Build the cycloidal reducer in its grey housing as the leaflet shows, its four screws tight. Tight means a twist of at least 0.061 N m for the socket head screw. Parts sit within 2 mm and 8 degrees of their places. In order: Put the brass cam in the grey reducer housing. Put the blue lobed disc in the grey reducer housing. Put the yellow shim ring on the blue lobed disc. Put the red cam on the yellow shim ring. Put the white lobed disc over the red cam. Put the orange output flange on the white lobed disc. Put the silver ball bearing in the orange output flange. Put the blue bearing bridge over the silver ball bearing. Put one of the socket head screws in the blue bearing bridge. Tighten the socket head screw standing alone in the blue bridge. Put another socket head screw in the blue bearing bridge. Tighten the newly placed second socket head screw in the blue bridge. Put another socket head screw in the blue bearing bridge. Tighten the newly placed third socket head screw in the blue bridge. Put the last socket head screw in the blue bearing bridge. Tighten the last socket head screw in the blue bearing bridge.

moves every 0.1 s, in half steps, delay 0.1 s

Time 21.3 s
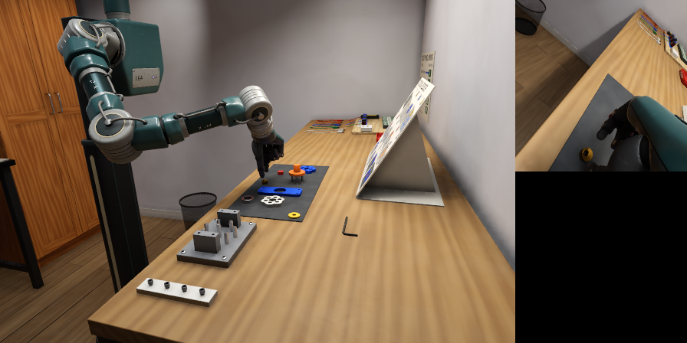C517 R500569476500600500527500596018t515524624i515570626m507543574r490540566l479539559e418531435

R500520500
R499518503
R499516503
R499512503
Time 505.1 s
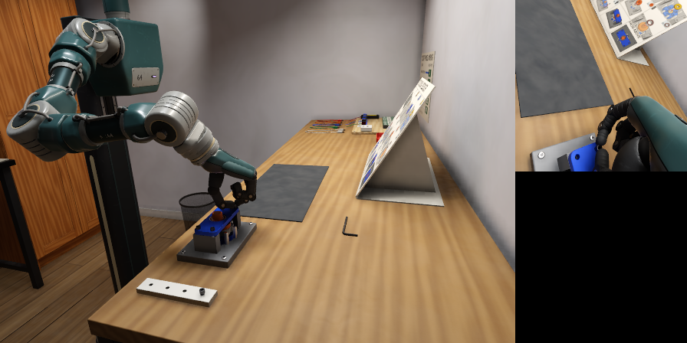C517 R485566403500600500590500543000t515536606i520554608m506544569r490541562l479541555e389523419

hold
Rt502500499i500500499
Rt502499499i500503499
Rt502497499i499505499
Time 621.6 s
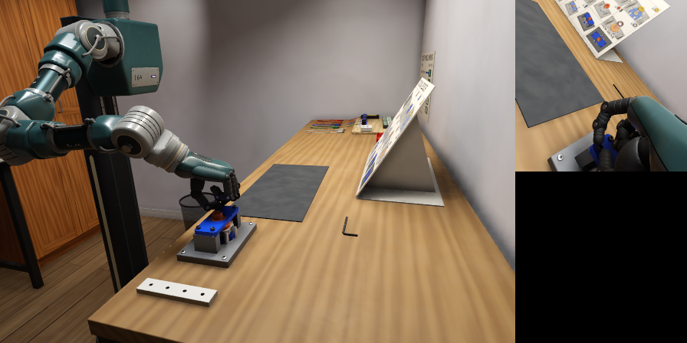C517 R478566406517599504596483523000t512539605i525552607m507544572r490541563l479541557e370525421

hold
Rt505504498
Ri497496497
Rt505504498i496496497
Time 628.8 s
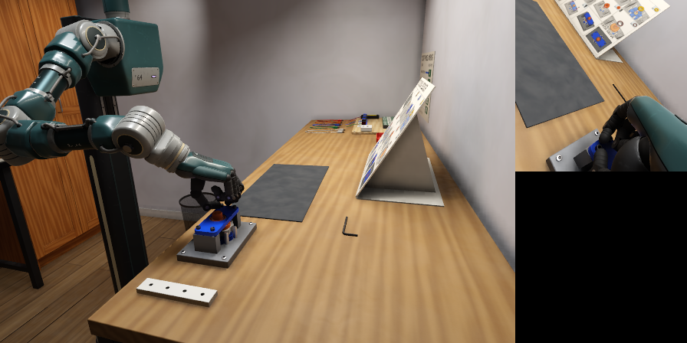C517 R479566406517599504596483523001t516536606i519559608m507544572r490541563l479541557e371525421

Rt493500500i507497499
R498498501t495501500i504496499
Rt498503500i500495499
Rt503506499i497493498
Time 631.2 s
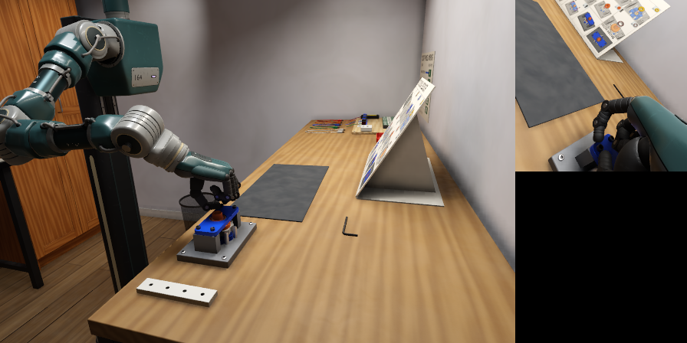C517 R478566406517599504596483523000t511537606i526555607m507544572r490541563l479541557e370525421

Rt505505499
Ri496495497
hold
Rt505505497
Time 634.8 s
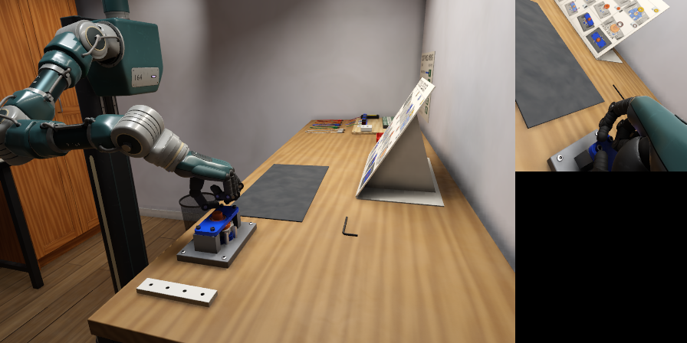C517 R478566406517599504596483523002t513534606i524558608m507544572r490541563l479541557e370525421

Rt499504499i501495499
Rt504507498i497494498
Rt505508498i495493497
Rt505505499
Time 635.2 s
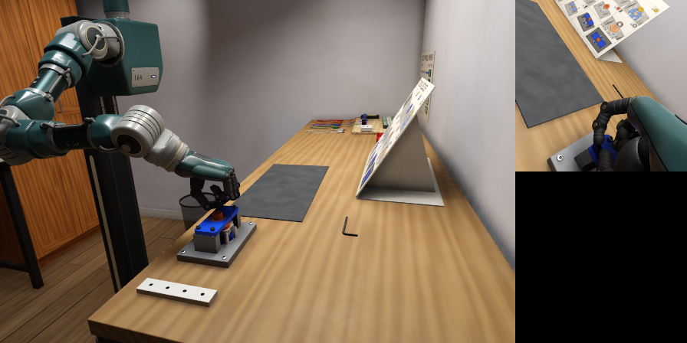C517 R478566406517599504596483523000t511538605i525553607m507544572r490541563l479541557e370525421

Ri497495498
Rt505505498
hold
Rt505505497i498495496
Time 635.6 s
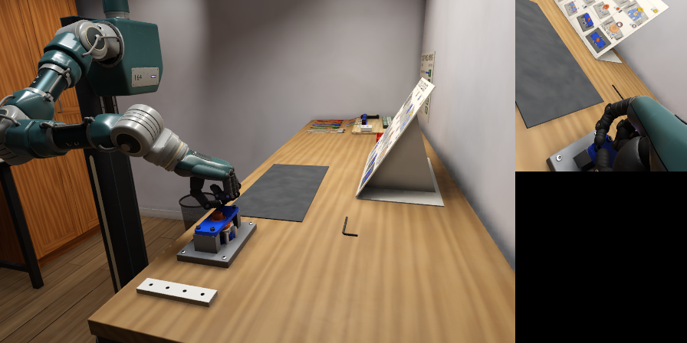C517 R478566406517598504596483523000t514538607i523553608m507544572r490541563l479541557e370525421

Ri497495497
Rt505505497
hold
Rt504506497i500495497
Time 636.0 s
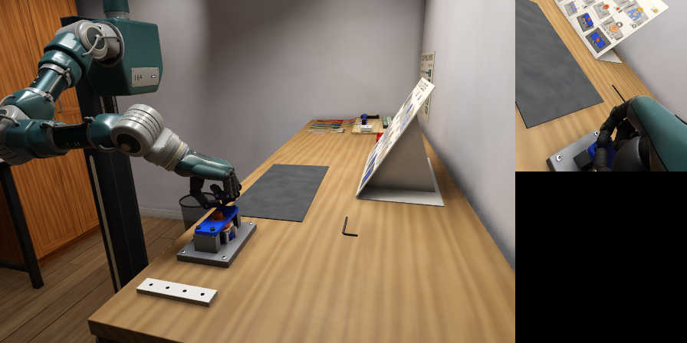C517 R478566406517598504596483523000t517537606i520554608m507544572r490541563l479541557e370525421

Rt502499499i499501499
Rt502498499i499504499
Rt501497499i499505499
Rt498498500i501504500
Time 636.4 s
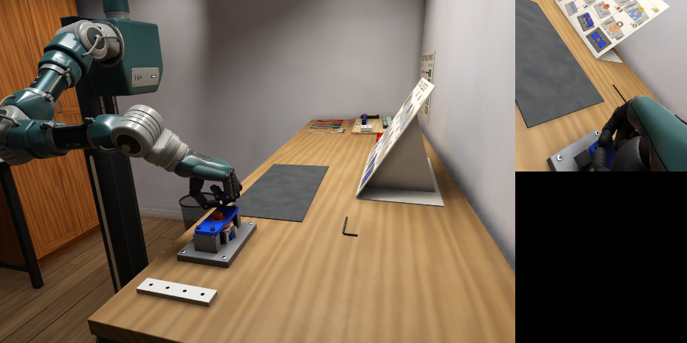C517 R478566406517599504596483523000t519535605i519556607m507544572r490541563l479541557e370525421

Rt494499500i505501500
Rt492501500i508498500
Rt493501500i507497500
Rt497503500i502496500
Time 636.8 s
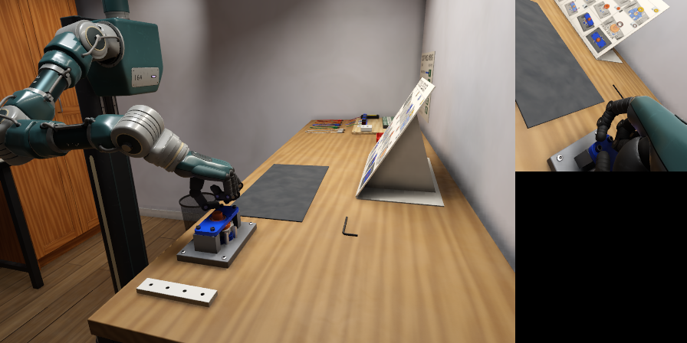C517 R478566406517599504596483523001t512535605i525557607m507544572r490541563l479541557e370525421

Rt502505500i498494499
Rt505508499i496492498
Rt505506499i496494498
R499498503t505505498
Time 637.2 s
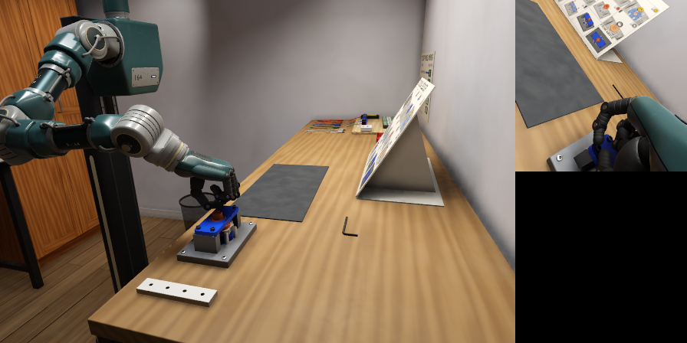C517 R478566406517598504596483523000t512538606i525552608m507544572r490541563l479541557e370525421

hold
Rt505505497
Rt505505497i497495496
Rt505505497
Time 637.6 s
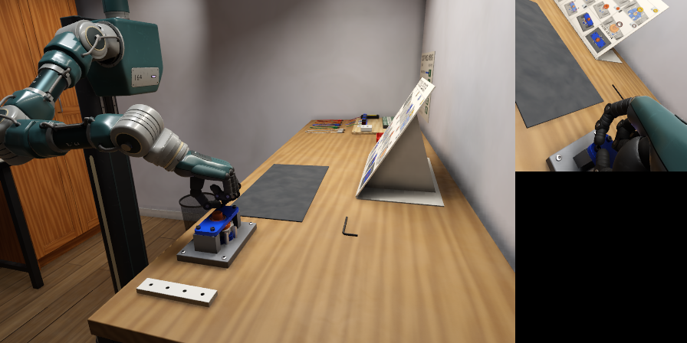C517 R478566405517598504596483523000t514537607i523553609m507544572r490541563l479541557e370525421

hold
Rt505506497i499495497
hold
Rt502500499i498500499
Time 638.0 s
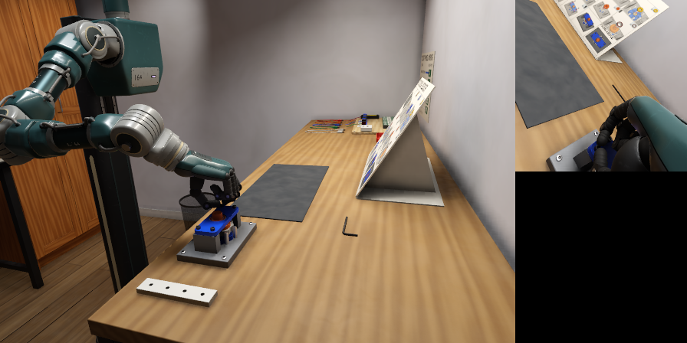C517 R478566406517598504596483523000t517537607i520554608m507544572r490541563l479541557e370525421

Rt502498499i499503499
Rt501497499i499505499
Rt499497500i500504500
Rt496499500i504502500
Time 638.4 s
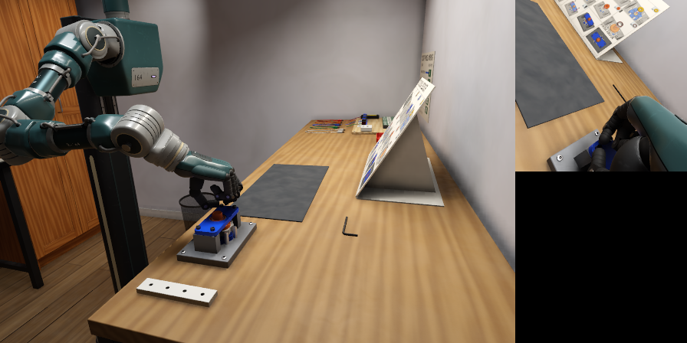C517 R478566406517599504596483523002t519534605i518558607m507544572r490541563l479541557e370525421

Rt492501500i507499500
R499498503t492502500i508497500
Rt495502500i504496500
Rt500504499i499495499
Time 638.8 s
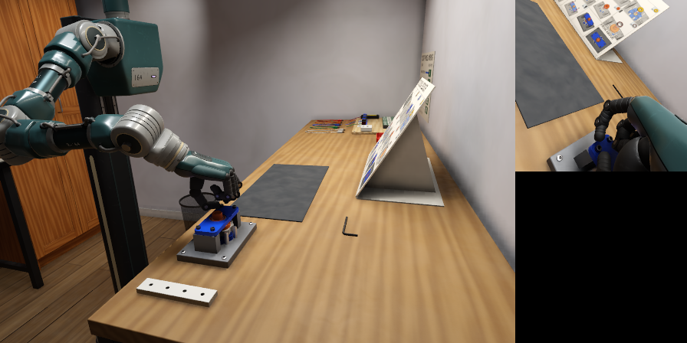C517 R478566406517599504596483523000t511535606i527556607m507544572r490541563l479541557e370525421

Rt504507499i496493498
Rt505508499i496493498
Rt505505499i497495498
hold
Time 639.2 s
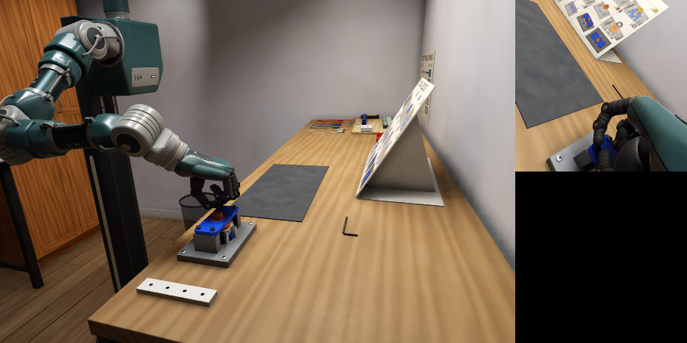C517 R478566406517598504596483523000t512539606i525553608m507544572r490541563l479541557e370525421

hold
Rt506504497i497495496
hold
Ri497495496
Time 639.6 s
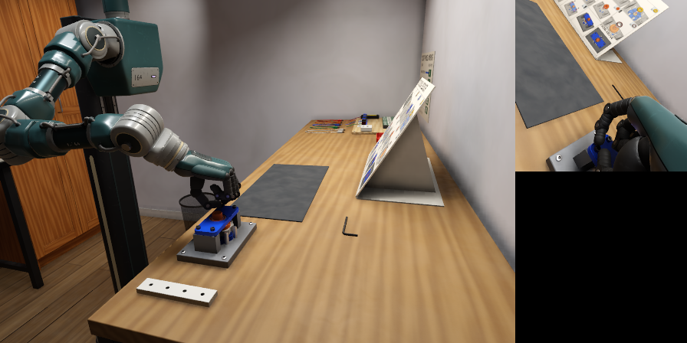C517 R478566405517598504596483523000t513538606i523554608m507544572r490541563l479541557e370525421

Rt505505497i497495496
Rt505505497
Ri499495497
Rt502504498i501496498
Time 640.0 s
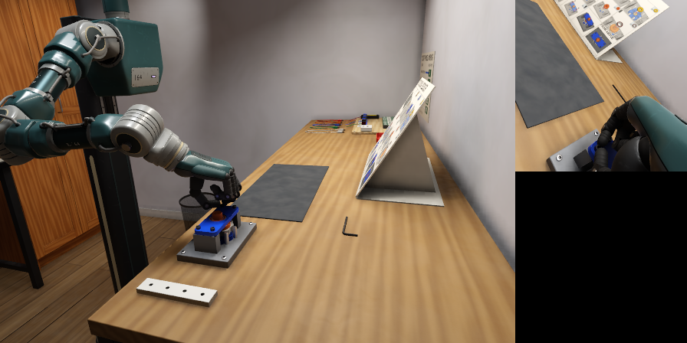C517 R478566406517599504596483523000t517537606i519554608m507544572r490541563l479541557e370525421

Rt501500499i501501499
Rt501497500i501505500
Rt500497500
hold
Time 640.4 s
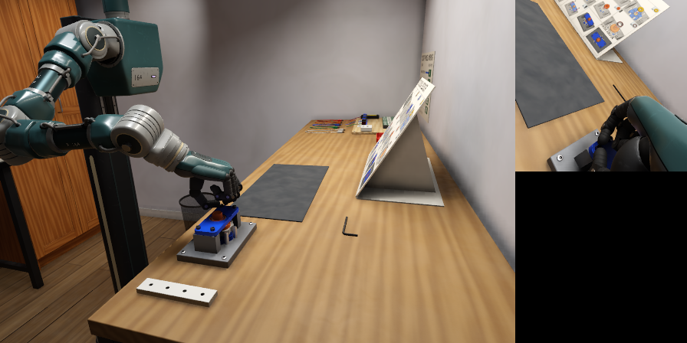C517 R478566406517599504596483523001t518535606i520557608m507544572r490541563l479541557e370525421

Rt500499500i499501500
hold
Ri501500500
Ri500501500m500500501r500500501l500499501
Rt500499501i499502500m499499502r500500502l500499502
Rm499499502l500499502
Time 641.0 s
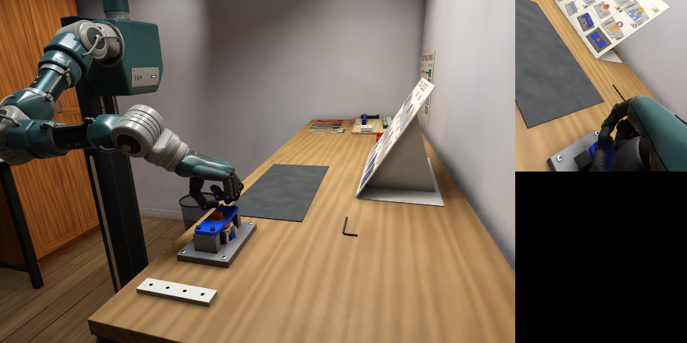C517 R478566406517599504596483523003t518534606i520559608m507544572r490541564l479540558e370525421

R499498503499500503500t500504500i500495500r500499502
R501500502497500513500t500505500i500495500r500499501
R501500502496500515500i500495500
R501498502496500511500t499498500i500495500
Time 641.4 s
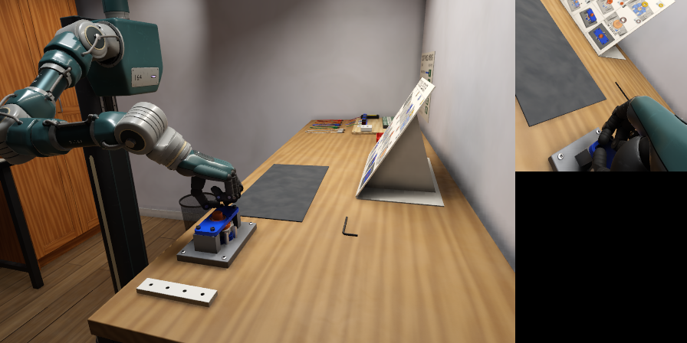C517 R478566406511599503596488524000t518536607i519556608m506543574r490540566l478539560e372524420

Rt500499499i500499499
R499498503500500500500t500502498i501497498m500500499r500500499l501500499
Rt501505498i501496498r500500498
Rt500504499m500500498l500500498
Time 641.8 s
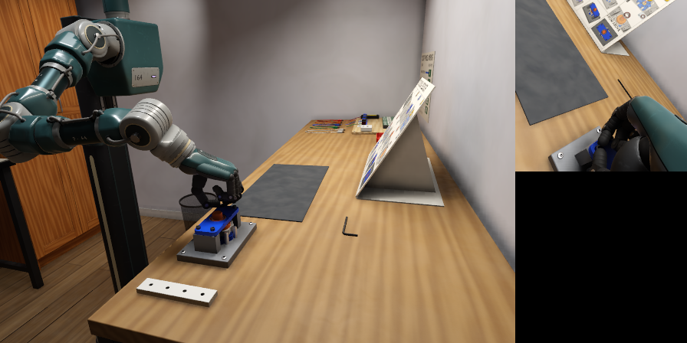C517 R478566406508600502597491524000t518536606i519554607m506543573r490540566l479539559e373523419

Rr500500498
hold
hold
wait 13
R499500503500504500500
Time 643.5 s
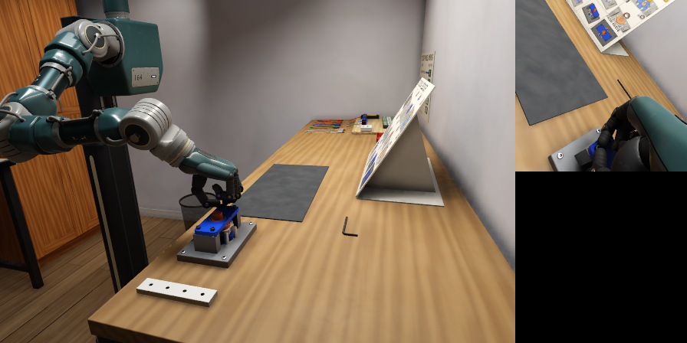C517 R478566406508600502597491524000t518536606i519554608m506543572r490540563l478539557e373523419

R499500503500510500500
R499500503500516500500
R498500501498520501500
R498500501498522501500t501505497i500496497m500500499l501500499
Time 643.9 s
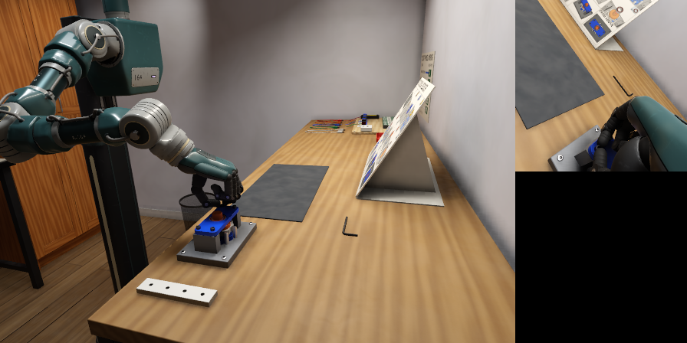C517 R478566406508600502599491515000t517536606i519554608m506543572r490540563l478539557e372523419

R498500501500520500500
R499500503500520500500t501507497i501494497m500500499r500501499
R499500503499520498500
R497500504499520498500t502508496i502492496m500500499l500501499
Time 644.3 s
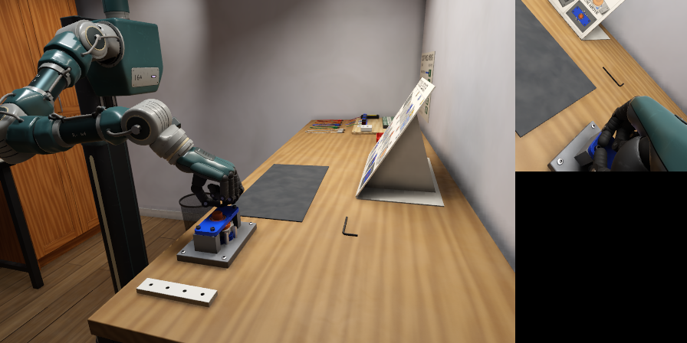C517 R478566405508600500600492499000t517536606i519554608m506543571r490541563l479539557e370524420

R497500504500520500500
R499502503500520500500
R498502505500520500500t501510495i500491494m500500499r500500499
R498502505498520501500
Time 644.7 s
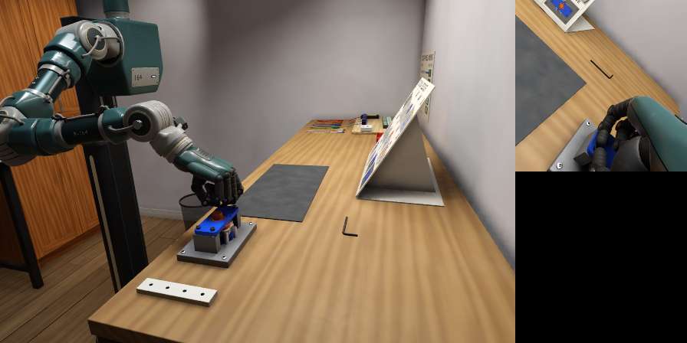C517 R478566405509600499598491484000t518536606i522553608m506543570r490541562l479540556e369525421

R498502505499520503500t501511494i500490493
R499502503501520502500
R499502503500520500500t503512494i502488493m500500499r499500499l500500499
R499502503500520500500
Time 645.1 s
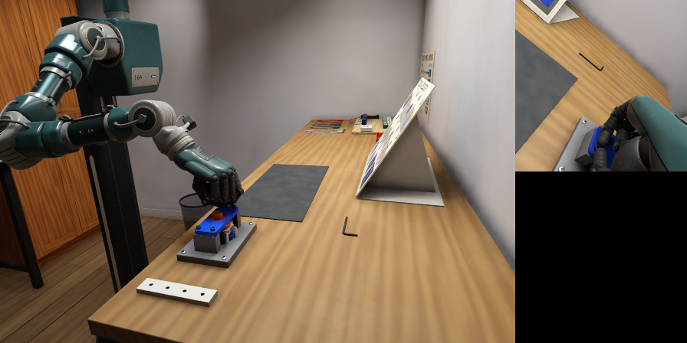C517 R478566405508600498595492470000t517536606i520554608m506543569r490541562l479540556e369528423

R499502503500520500500t503513493i503488492
R499502503500516500500t503514492i503487491m500501499r500500499
hold
Rt502515491i503486490
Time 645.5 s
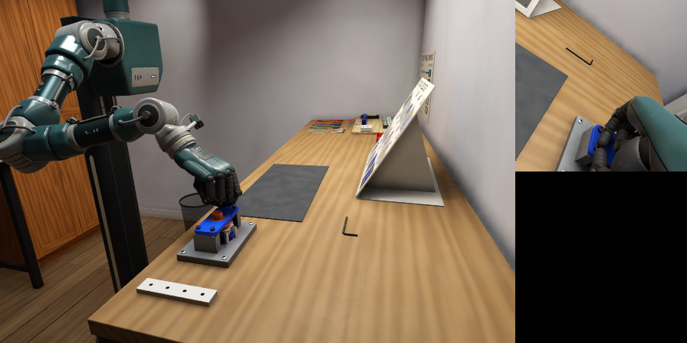C517 R478566405508600497590491458000t518536606i519553608m506544568r490541560l478540555e370531426

hold
Rt502517490m500500499r500501499l500500499
R499502503500504500500i503485489
R499502503500512500500
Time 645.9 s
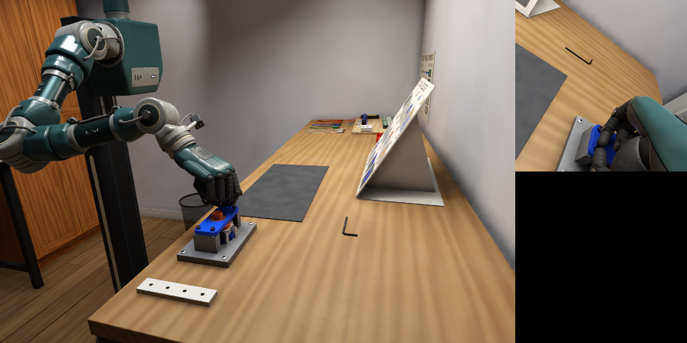C517 R478566405508600497590491457000t518536606i519553608m506544567r490542560l478540554e370531426

R499502503498518501500t503518489i504484488r500500499
R499502503498520501500
R499502503500518500500t504519488i504483487m500500499l501501499
hold
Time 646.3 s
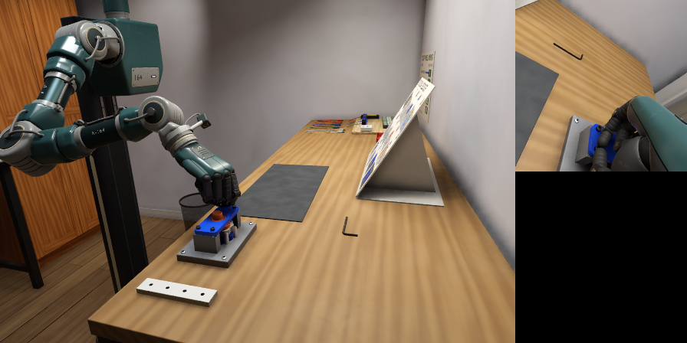C517 R478566405508600495584491446000t517536606i519553608m506544566r490542559l478540554e372534428

Rt503520487i504482486
hold
Rt504521486i505481485m500500499r500501499
R499502503501502502500
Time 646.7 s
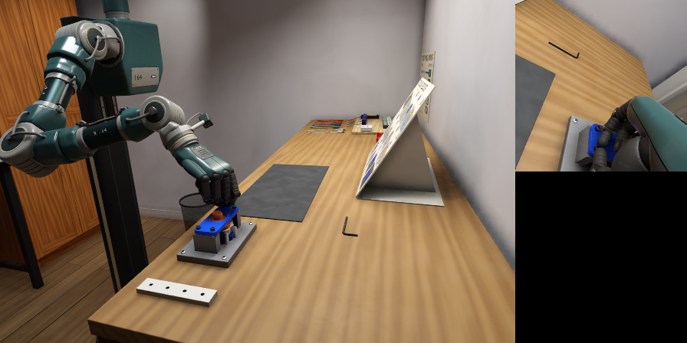C517 R477566405508600495582491444000t518536606i519553608m506544566r490542559l479541553e372535429

R499502503501510502500t504522485i505480484l500500499
R499502503498518501500
R500502504498520501500t504523484i505479483r500500499
R500502504500518500500
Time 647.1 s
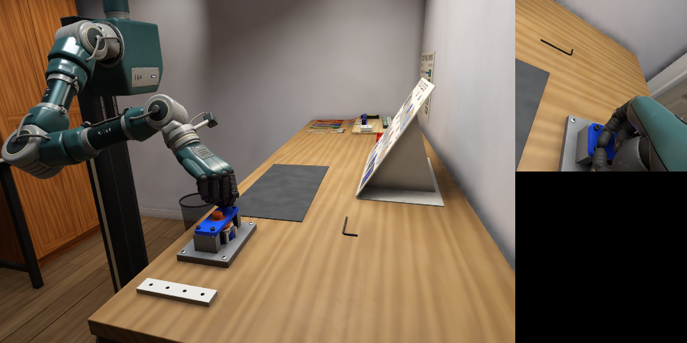C517 R477565405507600494577491436000t518536606i519553608m506544565r490543558l478541552e374536430

Rt504524483i505478482m500501499
hold
Rt505525482i506478481
Rt505526481i506477480r500501499
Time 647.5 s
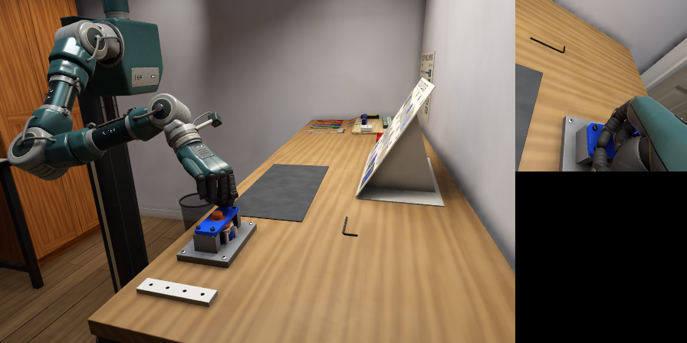C517 R477565405507600494572491432000t517536606i519553608m506545564r490542557l478541552e375538432

R499504503500502500500
R499504503500510500500
R499504503501518502500
R500504504501520502500
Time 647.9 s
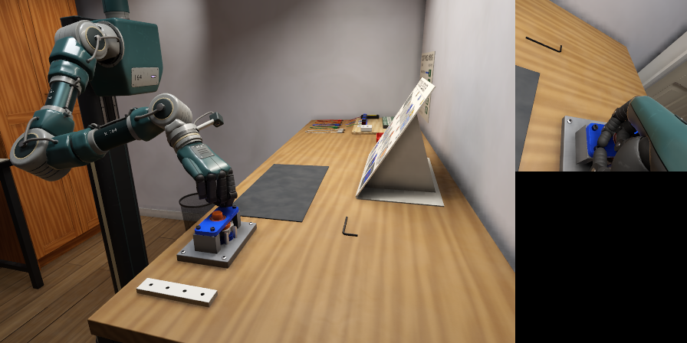C517 R477565405507600494569491428000t518537606i519553608m506545564r490543557l478541552e376539432

R500504504498518501500t505526480i506476479m500500499l500501499
hold
hold
R501504502501508502500
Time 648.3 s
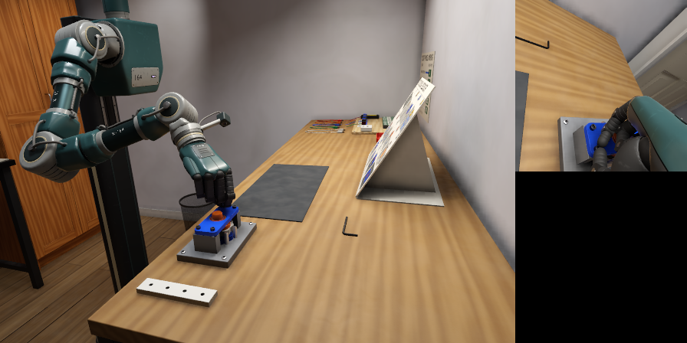C517 R477565405506600493561491421000t517537606i519553608m506545563r490543556l478542551e379541435

R501504502501518502500
R500504504500522500500
R500504504500518500500
R502504504501512502500
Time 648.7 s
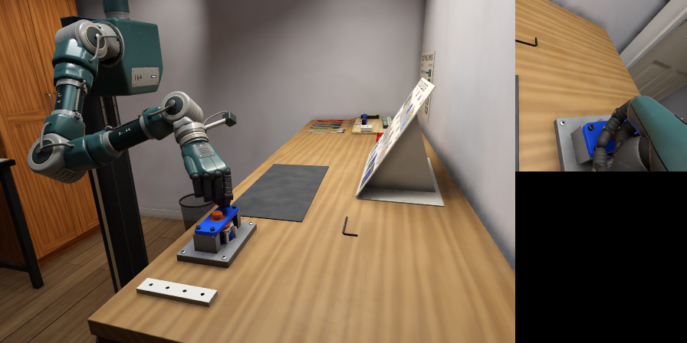C517 R477565405505600492551491414000t517537606i519554608m506545563r490543556l478542551e382543437

hold
hold
R502504504500508500500
R502504504500516500500
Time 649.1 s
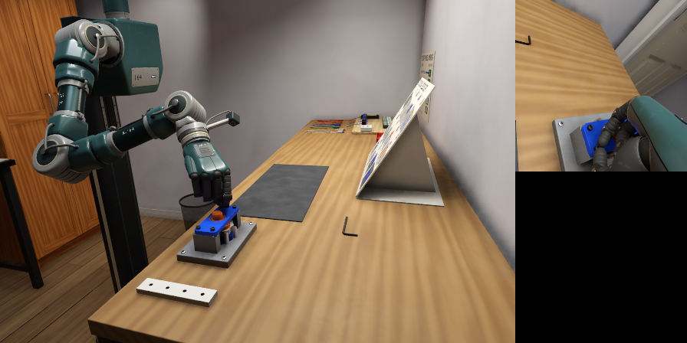C517 R477565405504600492547491412000t517537606i519553608m506545563r490543556l478542551e384543438

R502504504500520500500
R502504504500518500500
R502504504501512502500
hold
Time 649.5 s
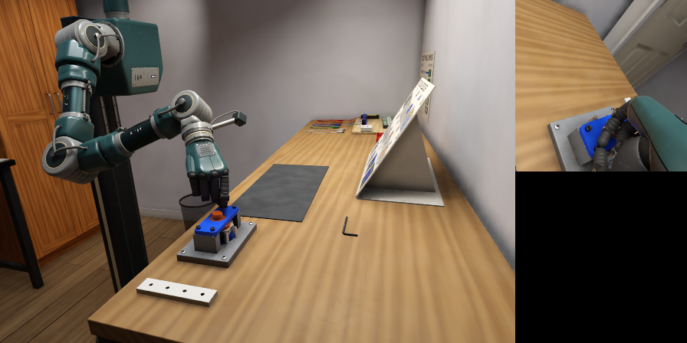C517 R477565405504600492534491406000t517537606i519554608m506545563r490543556l478542551e387545440

hold
R500502504490502498500t504521486i504481485
R500498504482504496500t501508496i501493496
R500498504487506496500t500499500i500501500
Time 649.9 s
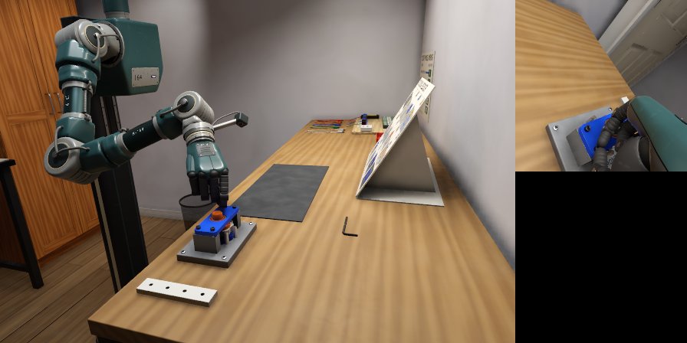C517 R477565405504599487532487406000t517537606i519554609m506545563r490543556l478542551e388545441

R501498502495506498500t500498500
R501498502500502500500t500497500i500502500
R499500503500490500500i500503500
R499500503500458500500t500495500i499507500m500499503r500499502l500499501
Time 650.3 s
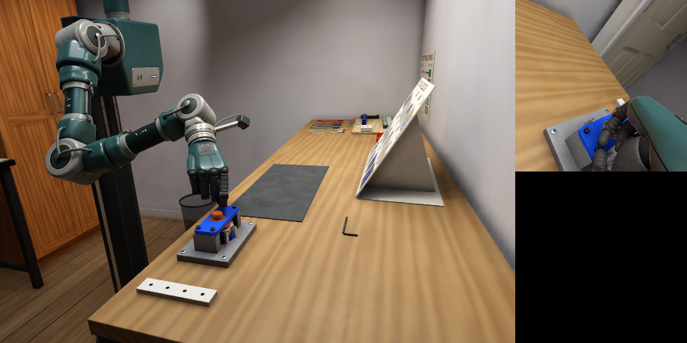C517 R477565405505599484530483406001t517534606i519555609m506545563r490543556l478542551e388546442

R498500501500428500500t501498500m500499507r500498506l501498505
R497498499500418500500m500498507r500499504l500499503e413444439
R498496501502416499500i500501499m500500506r500497504l501498503
R501498502502416499500t500501500m500500504r500498504l501498503
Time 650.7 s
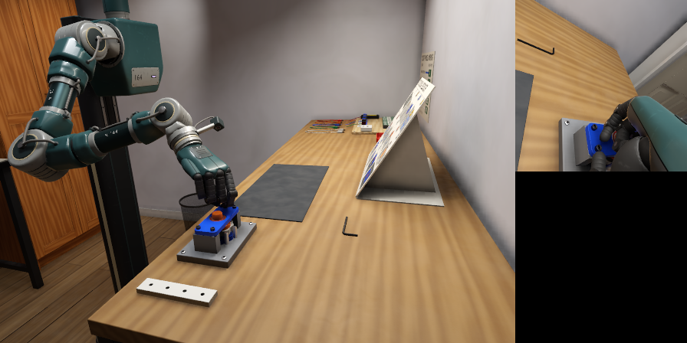C517 R477566405512599488572483432005t518532606i518561608m506543570r490542561l478540555e374539433

R503498501501418497500r500499504
R503498501501424497500m500500502
R500498500501430497500l500500501
R500498500501450497500l500500501
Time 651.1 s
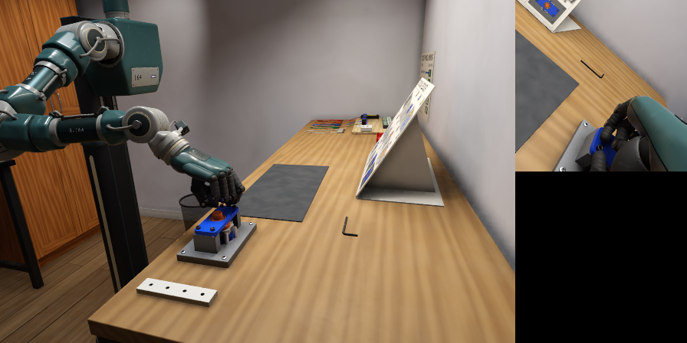C517 R478566406516599497597484484005t517533606i518561608m506543573r490540565l479538558e365522420

R502498499501478497500r500500501
R501498502502494499500l500501501
hold
hold
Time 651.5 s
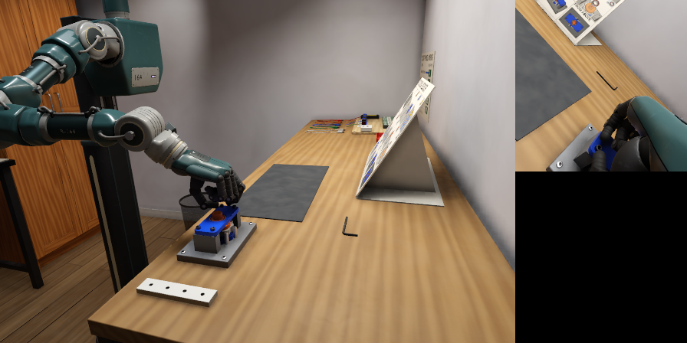C517 R478566406517599500599483499005t517533606i518561608m506543574r490540566l479539559e366515416

R497500504l500500501
R498500505499500498500
hold
hold
R499500503
